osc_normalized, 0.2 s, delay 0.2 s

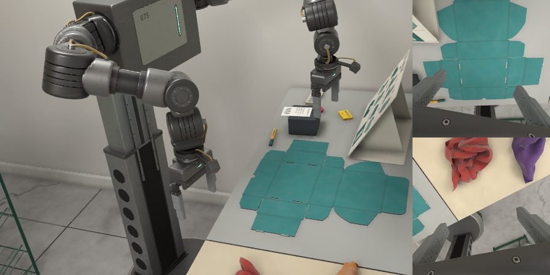R 527 -376 302, 0 0 -100, 0 -100 0, 110. L 587 198 302, 0 0 -100, 0 -100 0, 110. Base. Camera 1210 -1087 1031, -57 65 -49, 79 60 -12

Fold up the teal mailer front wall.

[0.000, 0.000, 0.000, 0.000, 0.000, 0.000, -1.00, 0.000, 0.000, 0.000, 0.000, 0.000, 0.000, -1.00, -0.004, 0.000, 0.134]
